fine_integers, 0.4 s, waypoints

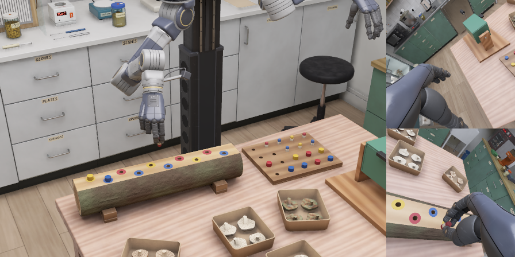R 493 -481 1046, 0 0 -100, 90 -44 0, 4, tips 15 37 124, 24 57 125, 6 56 125, -10 42 58, -21 41 53. L 458 318 1237, 0 0 -100, -100 0 0, 96, tips 15 12 123, 21 -106 124, 4 -106 125, -13 -107 122, -28 -104 102. Base. Camera 1801 -1053 1915, -76 40 -51, 47 88 -1
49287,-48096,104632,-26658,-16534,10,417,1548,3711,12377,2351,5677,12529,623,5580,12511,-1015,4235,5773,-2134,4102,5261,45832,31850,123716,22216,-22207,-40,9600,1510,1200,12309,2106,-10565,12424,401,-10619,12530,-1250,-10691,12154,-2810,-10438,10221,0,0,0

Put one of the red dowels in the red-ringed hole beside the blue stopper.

50166,-61469,104540,-27590,-15030,5,0,1528,4315,12218,2270,5319,12416,611,5387,12394,-1029,4254,5749,-2082,4093,5260,45833,31852,123685,22216,-22206,-33,9600,1510,1200,12309,2106,-10565,12424,401,-10619,12530,-1250,-10691,12154,-2810,-10438,10221,-1,3,-2
